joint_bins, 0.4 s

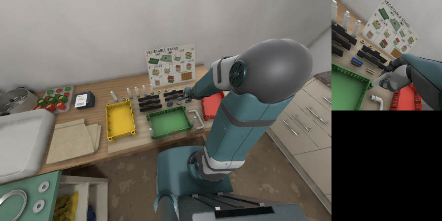R joints 2 9 140 -6 0, 478 -1 147, 0 0 -100, 100 -4 0, 14, tips 15 33 124, 24 62 125, 6 61 125. Torso joints 648. Base. Head -4 58. Camera 9 169 766, 53 -3 -84, -6 -100 0

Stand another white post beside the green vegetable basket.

129 136 130 118 127 0 128 128 128 128 128 128 128 128 128 128 128 128 128 128 128
